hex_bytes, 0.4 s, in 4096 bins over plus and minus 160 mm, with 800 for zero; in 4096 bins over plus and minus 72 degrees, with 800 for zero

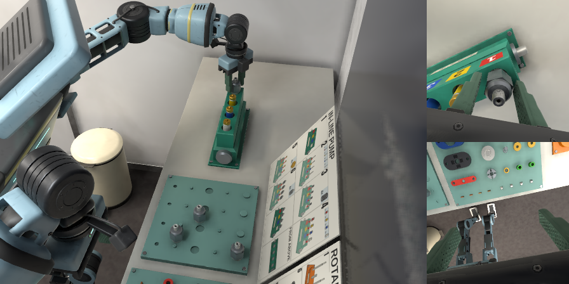R -198 604 346, 0 100 0, -17 0 -99, 110. L 64 848 1165, 0 100 1, 74 0 67, 46. Base. Camera 982, -1 69 72, 100 1 0

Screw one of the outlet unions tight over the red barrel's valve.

800800800800800800000800800800800800800FFF800800800
